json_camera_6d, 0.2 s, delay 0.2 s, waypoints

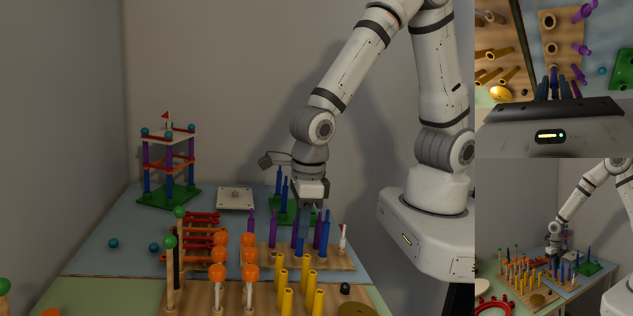R 137 151 738, -4 96 29, -1 -29 96, 20. Camera 433, 4 -96 -29
{"arm": {"position": [0.137, 0.151, 0.738], "rotation": [-0.999, -0.034, -0.016, -0.005, -0.293, 0.956], "gripper": 0.020}}

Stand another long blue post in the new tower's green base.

{"arm": {"position": [0.137, 0.148, 0.738], "rotation": [-0.999, -0.039, -0.026, -0.014, -0.297, 0.955], "gripper": 0.000}}
